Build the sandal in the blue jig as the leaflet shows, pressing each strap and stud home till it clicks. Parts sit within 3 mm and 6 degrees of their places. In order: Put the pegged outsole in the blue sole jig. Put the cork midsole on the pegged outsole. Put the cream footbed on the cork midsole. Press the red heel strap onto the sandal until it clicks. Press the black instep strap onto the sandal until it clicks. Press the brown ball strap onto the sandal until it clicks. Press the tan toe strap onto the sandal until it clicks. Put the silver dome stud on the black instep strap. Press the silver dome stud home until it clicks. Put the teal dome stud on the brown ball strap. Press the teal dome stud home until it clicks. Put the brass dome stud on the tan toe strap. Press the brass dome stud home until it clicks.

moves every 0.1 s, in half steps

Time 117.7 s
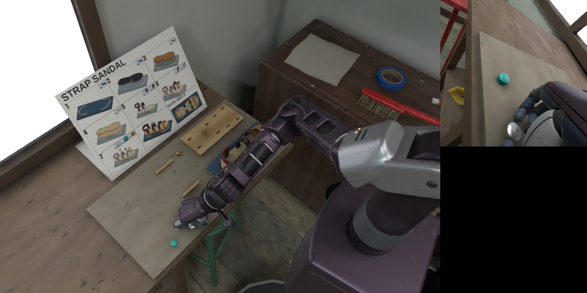C554 R486739349500600500401500484013t514522591i515558591m505536562r492534556l482533550e555676399

Rt500502500i500495501
Ri500495500
Rt500498499i501495500
Rt500496499i501495500
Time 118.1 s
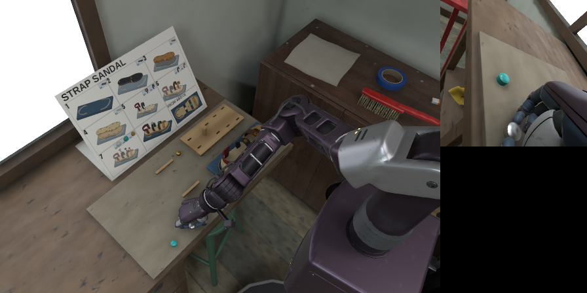C554 R486739349500600500401500484009t514523591i515553591m505536562r492534556l482533550e555676399

Rt500500499i500499500
Rt501505499i500499499m500500498r500500498l500500498
Ri500498499m500500497
R500496500t500505499i500496499r500500497
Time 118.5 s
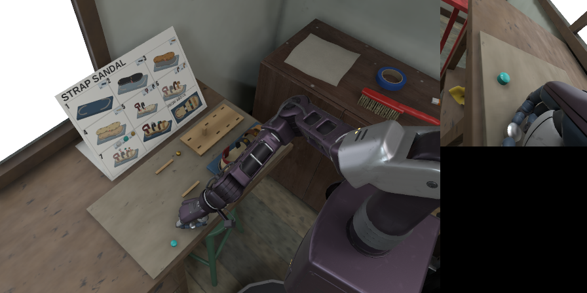C554 R486739349500600500401500484008t515524590i515552591m505536561r492534554l482533549e555676399

R500486500i501495499m500500497l501500498e497488507
R499472503500504500500t500504499r500500498e498482508
R500458507500512500500t500505499i501494498m500500497r500500498l500500498e502480511
R504448521500518500500r500500498l500500498e512474516
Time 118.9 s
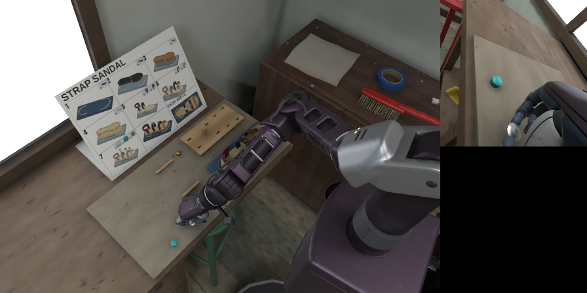C554 R486734350500600500401500487007t514524591i515551592m505536557r492534552l483533547e555673400

R508442540500522500500
R512442561500526500500t500505498m500500498r500500498l500500498
R517446579500532500500
R521452590500534500500
